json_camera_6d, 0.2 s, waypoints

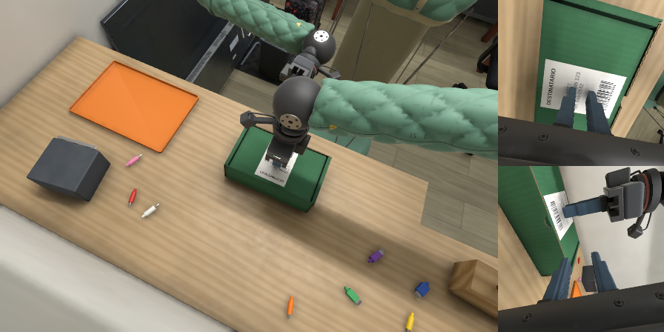R 75 -146 692, -53 81 -24, -1 -29 -96, 31. L 72 -19 660, -6 42 91, 41 -82 40, 16. Base. Camera 677, 6 -42 -91
{"right": {"position": [0.075, -0.146, 0.692], "rotation": [0.845, 0.508, -0.166, -0.011, -0.293, -0.956], "gripper": 0.031}, "left": {"position": [0.072, -0.019, 0.660], "rotation": [-0.910, -0.394, 0.126, 0.410, -0.819, 0.402], "gripper": 0.016}, "base": [0.000, 0.000, 0.000]}

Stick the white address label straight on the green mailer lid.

{"right": {"position": [-0.022, -0.164, 0.663], "rotation": [0.885, 0.445, -0.136, -0.083, -0.136, -0.987], "gripper": 0.050}, "left": {"position": [0.072, -0.020, 0.666], "rotation": [-0.909, -0.400, 0.119, 0.413, -0.819, 0.398], "gripper": 0.016}, "base": [0.000, 0.000, 0.000]}
